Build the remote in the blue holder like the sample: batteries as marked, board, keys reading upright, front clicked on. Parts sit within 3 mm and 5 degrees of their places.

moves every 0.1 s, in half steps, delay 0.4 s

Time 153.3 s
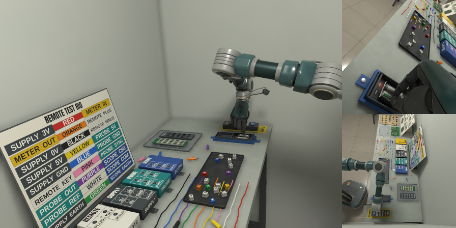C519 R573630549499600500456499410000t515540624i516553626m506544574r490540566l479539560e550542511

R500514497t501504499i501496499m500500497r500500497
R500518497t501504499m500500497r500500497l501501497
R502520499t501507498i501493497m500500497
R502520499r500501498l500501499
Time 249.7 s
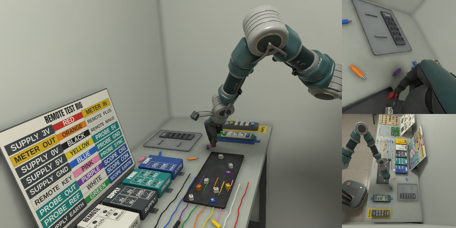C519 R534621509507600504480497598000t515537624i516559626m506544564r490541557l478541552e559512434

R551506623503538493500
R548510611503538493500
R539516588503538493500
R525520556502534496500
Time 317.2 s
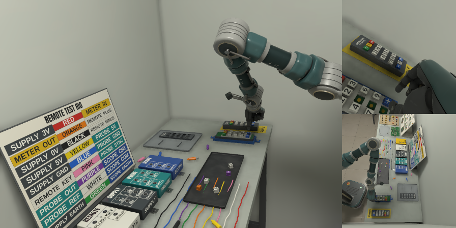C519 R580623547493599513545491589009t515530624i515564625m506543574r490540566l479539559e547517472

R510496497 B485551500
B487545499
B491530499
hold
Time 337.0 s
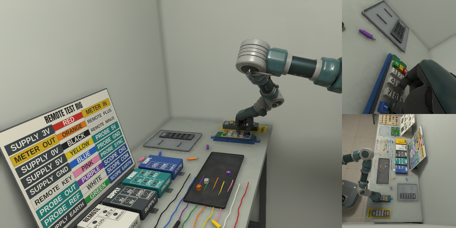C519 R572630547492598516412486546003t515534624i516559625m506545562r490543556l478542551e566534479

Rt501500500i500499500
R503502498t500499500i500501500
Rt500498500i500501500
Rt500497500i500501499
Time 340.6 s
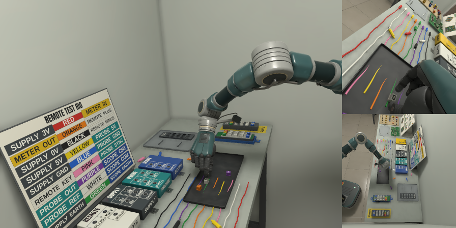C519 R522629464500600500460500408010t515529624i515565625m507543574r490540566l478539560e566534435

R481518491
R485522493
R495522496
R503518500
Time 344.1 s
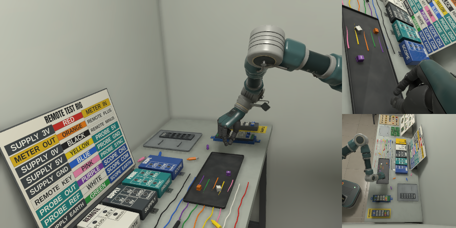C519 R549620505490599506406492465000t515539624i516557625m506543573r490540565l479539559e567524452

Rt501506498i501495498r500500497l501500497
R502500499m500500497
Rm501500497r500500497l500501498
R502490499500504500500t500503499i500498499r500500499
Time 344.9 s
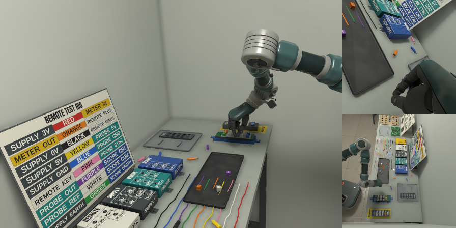C519 R559620518490599511401491487000t515542624i517554626m506544570r490540562l479540556e566526460

R452488392495576496500m500500502r500500502e571452335
R442496372494576499500e590456344
R440506366494576499500l500500501e593458376
R440512368494576502500e580460426
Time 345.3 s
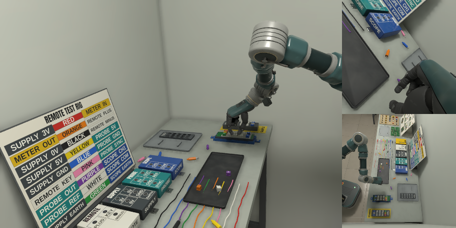C519 R556615513494599511401492513009t515530624i516565625m507544572r490540565l479540558e568521449

R441516370494576502500
R442522372494578502500
R444528370494578502500
R449534381494576502500
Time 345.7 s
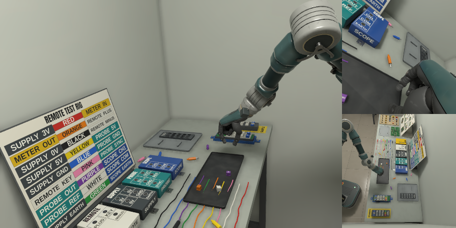C519 R545615488500600508421495561014t515527624i515567625m507544574r490540566l478540559e585512419

R460536400494576502500
R474536430494568502500
R487538458497552502500
R494530482497532502500
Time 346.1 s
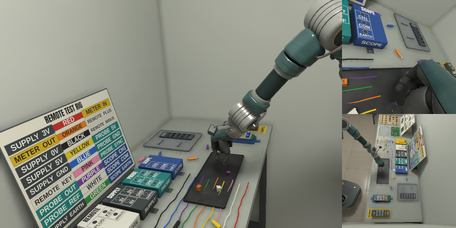C519 R532620461501600503463497593014t515527624i515567625m507544574r490540566l478540559e592510412

R499516496498516501500
hold
R503498500
R503498500500498500500
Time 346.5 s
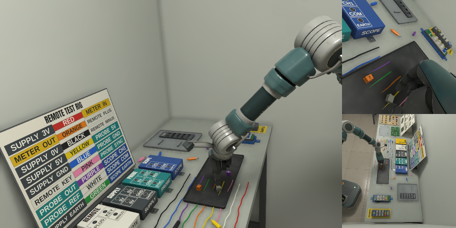C519 R527627448500600501504499600014t515527624i515567625m507544574r490540566l478540559e586520409

hold
R503494500
R504490502501500504500
R510490503501496526500
R519492506502490550500e558498441
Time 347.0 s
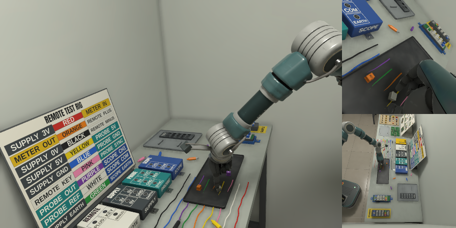C519 R527629448500600500508500600014t515527624i515567625m507544574r490540566l478540559e584523409

R530500511502488568500e575520416
R534508513501488573500e584568398
R530518511499488574500
R522522504499488570500
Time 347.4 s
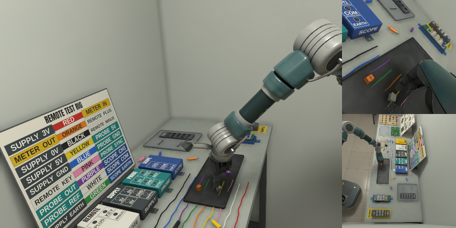C519 R527628448494600500507500600014t515527624i515567625m507544574r490540566l478540559e587522407

R512516499497490547500
R504510499
R498502501499500506500
hold
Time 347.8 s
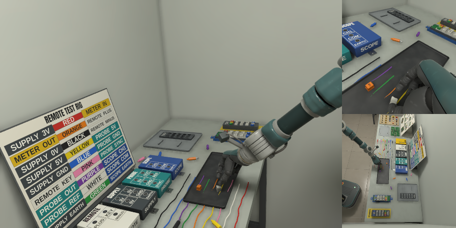C519 R530629451449586500499500600014t515527624i515567625m507544574r490540566l478540559e604533387

hold
hold
hold
R501512504
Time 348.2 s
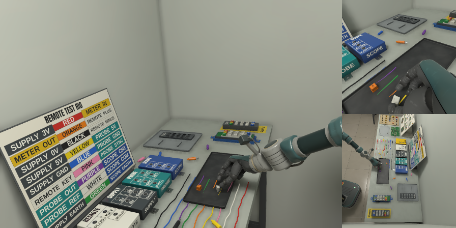C519 R531631451432573496495500600014t515527624i515567625m507544574r490540566l478540559e613551379

R500526507499500498500e484514504
R500530507e482518506
R501524504e490516503
R503514500e494518499
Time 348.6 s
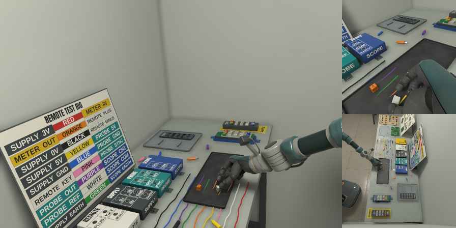C519 R531631451432573497495500600014t515527624i515567625m507544574r490540566l478540559e613551379

Re500510500
hold
hold
hold
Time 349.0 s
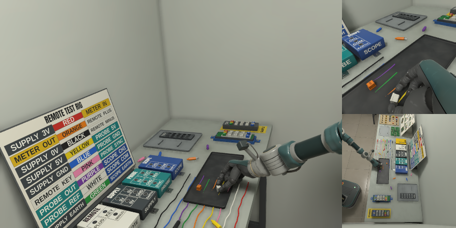C519 R530636452432573497495501600014t515527624i515567625m507544574r490540566l478540559e611554380

Rt500504500i500496500
Ri500495500
hold
Rt499504500i500493499
Ri500493499
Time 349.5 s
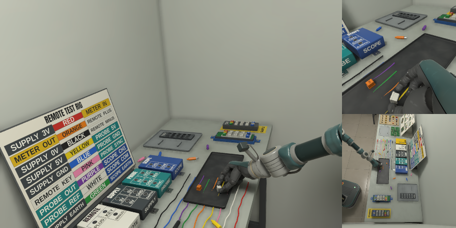C519 R530636452432573496495500600014t515527624i515567625m507544574r490540566l478540559e611555380

Rt500503500
Rt499501500
Rt500503499i501496499r500500499
Rt500508497i501491497m500500497r500500497l501500498
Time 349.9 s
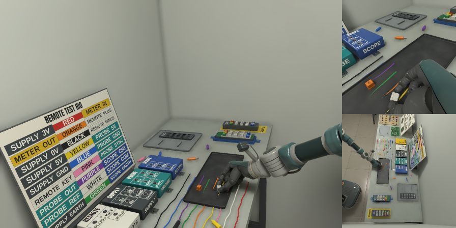C519 R530636452432573497496500600008t515531624i515564626m507544574r490540566l478540559e611555380

Rt500512496i502488496
R503494500m500500497r500500497l501500497
R504482502t500507498i501493498m500500497r500500497e497482502
R501472502502500489500t500504499i500496499m500500497r500500497l500500498e479442512
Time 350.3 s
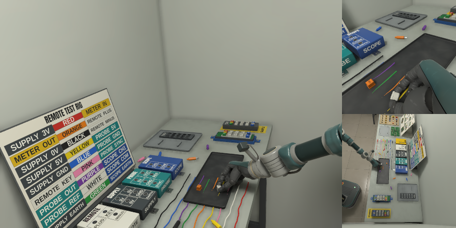C519 R530636452432573496495501600004t516533624i516560625m507544574r490540566l478540559e611555380

R497470502503500466500i501496499m500500497r500500497l500500498
R491476501504500448500t501504499m500500497l500500498
R491484501504500440500t501505499i501495498m500500497r500501498l500501498
R493492500504500438500t501504499e429414583
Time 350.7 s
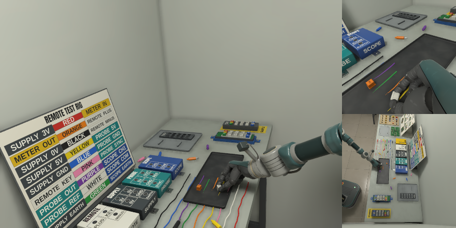C519 R531636452432574497495500600003t515534624i516559625m507544571r490540562l479540556e611554380

R494494502504500438500
R493496500504500438500i500496499r499501500
R493496500503500439500
R494500502503500439500t501506499i501494499
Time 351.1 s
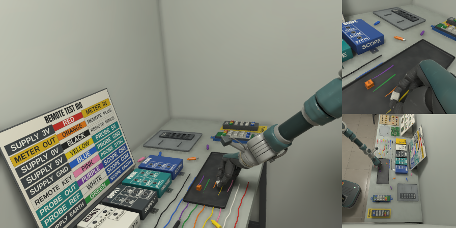C519 R530632452457590498495500600004t515533624i516559625m507544567r491540559l479540554e599532390

R494500502504502438500t501507498i501493498m500500499r500501499l500500499e438536557
R495502504504502438500t501508498i502491498m500501498r500501498l500501498e445568532
R496502501504500438500t501510497i502490497e453594514
R496504501504500438500t501511497i502489496m500501498r500501498e457614512
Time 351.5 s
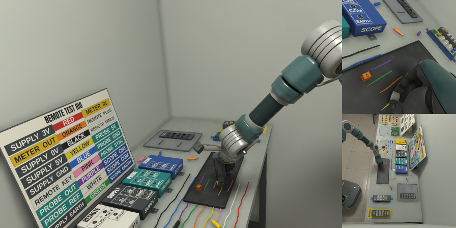C519 R530631451499600500495500600004t516533624i516560625m507544566r490541559l479541553e586523406

R496506498504500438500e460630519
R499512498502500452500e468618521
R502520499500500473500e484588509
R504522499e495552504
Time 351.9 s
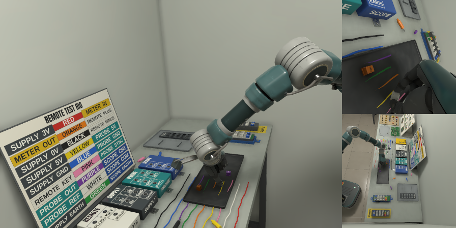C519 R529631452541591502495500600003t516534624i516559626m507545564r490542557l478542552e576534414

R506518498t501507498i500493498
R504510499t501504499i500496499
Rm500499502r500500501l501500501
Rr500499502l501499501
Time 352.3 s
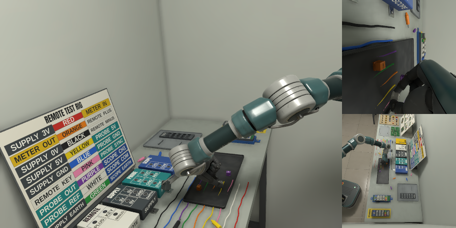C519 R529633452568573503495500600003t516534624i517559625m507545563r490543556l478542551e570555416

Re500514500
hold
R503500500
Rt500503499i500497499m500500501l500500501
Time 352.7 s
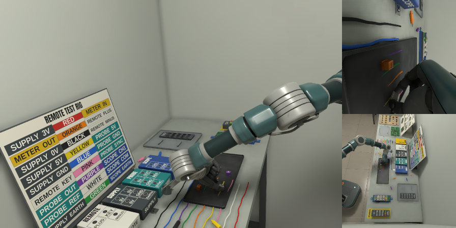C519 R530636451569573503495500600004t516533624i516559625m507545563r490543556l478542551e570558416

Rt500501500i500499500l500500501
Rt500499500i500501500m500500499l500500499
Rt500499500i500501500m500500499l500500499
Rt500498500i500502500
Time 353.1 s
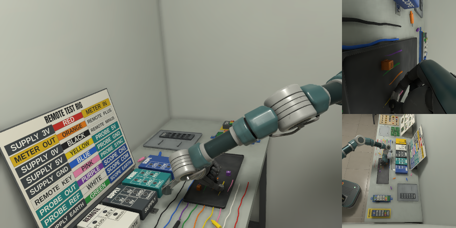C519 R529636451568573503495500600004t516533624i516559625m507544565r490542558l479541552e571559415

Rt501497500i500502500
Rt500494500i499505500m500500502r500500501l501500501
Rt500493500m500501504r500499504l500500503
Rt500494501m499500504r500499505l500499503
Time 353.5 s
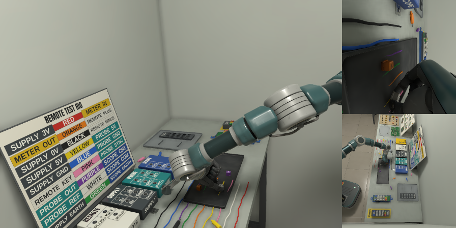C519 R529636452568573503495500600005t516532624i516561626m507544564r490542558l478541552e571559416

Rr500499505
Rt499498501m500498505r500499503l500500502
R504496499t500499500m500499505r500500502l500500502
R504494499m500500505r500500502e502508499
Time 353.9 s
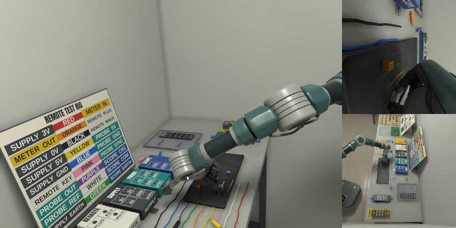C519 R529636452568573503495500600012t516528624i515565626m507544566r490542560l479541553e571559416

R503490500t500502500l500500502
R504488502t500502500e504512495
R503484500
R504480499500500503500l501500501
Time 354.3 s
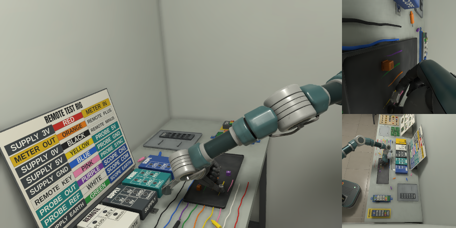C519 R529636452568573503495500600015t515524625i515567626m507543572r490540565l478540556e571559415

R504476499498500511500l501499501
R506474498499500523500
R510476493497500544500
R512480489497500564500
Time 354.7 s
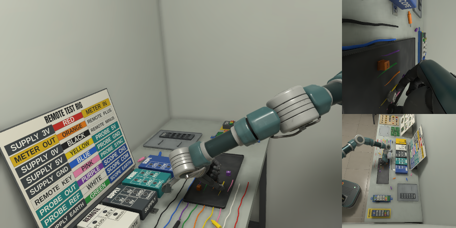C519 R529634452568573503495500600014t515526625i515567626m506543574r490540566l478540558e572559414

R513482488496498574500e577424430
R514486492498500573500e574432445
R512492496497500561500e555442468
R509498499497500547500e537456483
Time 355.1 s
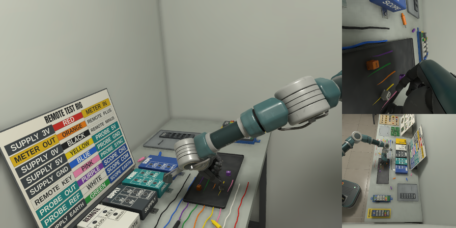C519 R530631451556583502496500600014t515526625i515567626m506543574r490540566l479539559e577551407

R506500498497498527500e518476494
R503500498
R502498499501500502500
hold
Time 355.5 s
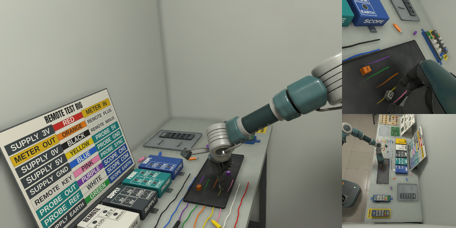C519 R530629449512599501496500600014t515526625i515567626m506543574r490540566l479539559e591536395

hold
Re495496506
hold
R503498500e493490510
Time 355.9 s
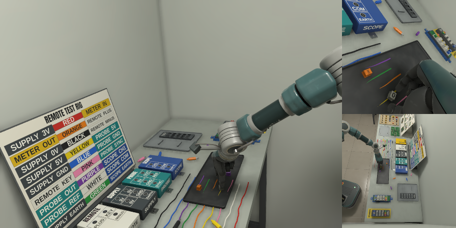C519 R530629449500600500495500600014t515526625i515567626m506543574r490540566l479539559e594532394

R503496500e493490510
R503494500e493488510
R503492500e494490509
R503492500e494490509
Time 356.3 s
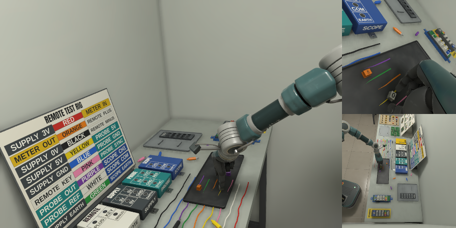C519 R530629449500600500495500600014t515526625i515567626m506543574r490540566l479539559e594532395

R503492500e495488511
R503490500e495486511
R503490500e495488511
R503490500
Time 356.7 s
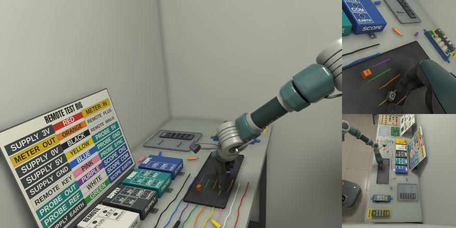C519 R530628449500600500495500600014t515526625i515567626m506543574r490540566l479539559e593529397

R503490500
R502488499
R502490499500502500500
R503490500500512500500
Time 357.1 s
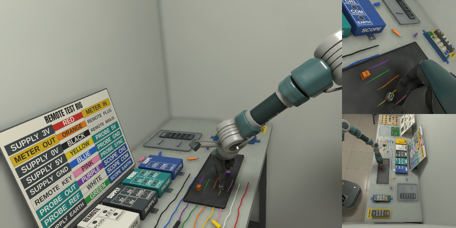C519 R530626449500600500495500600014t515526625i515567626m506543574r490540566l479539559e593526398

R504492502500526500500
R504494505498550501500
R505496506498570501500
R506498508500582500500
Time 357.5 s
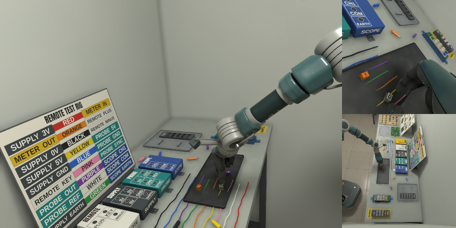C519 R530625449500600500496500600014t515526625i515567626m506543574r490540566l479539559e593525399

R506500508500584500500
R506500508500586500500
R506502508498586501500
R509504509498584501500e449520556
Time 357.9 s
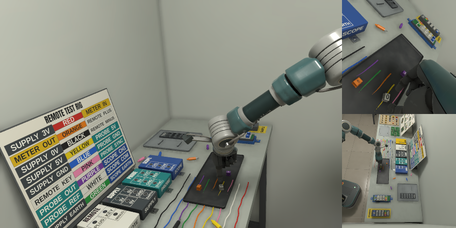C519 R530624449500600500526500597014t515526625i515567626m506543574r490540566l479539559e589528401

R509504509498584501500
R507502507500584500500
R507504507500586500500
R507504507498584501500
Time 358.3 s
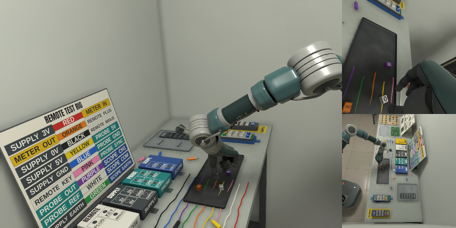C519 R531624451500600500576500565014t515526625i515567626m506543574r490540566l479539559e580534408

R506504508498584501500
R506504508498584501500
R507504507498586501500e482490550
R506504505498586501500e487486544
